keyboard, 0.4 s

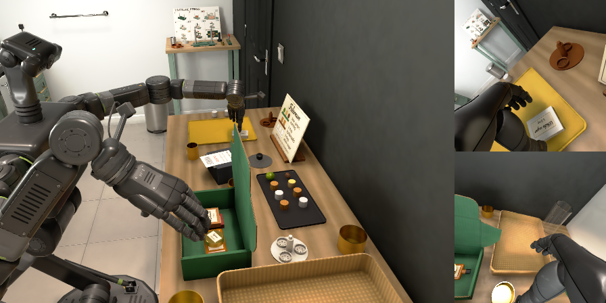R -107 417 469, 7 97 23, 96 0 -27, 96, tips 15 -12 123, 21 106 124, 4 106 125, -13 107 122, -28 104 102. L 37 673 1350, 0 100 0, -5 0 -100, 72, tips 15 -3 125, 21 -90 126, 4 -90 125, -13 -91 121, -27 -89 109. Base. Camera 731, -1 51 86, 100 3 0

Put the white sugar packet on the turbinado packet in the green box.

L> a3 f13 s2 x7 thumb 0 -3 0 index 0 4 0 middle 0 5 0 ring 0 5 0 little 0 7 1
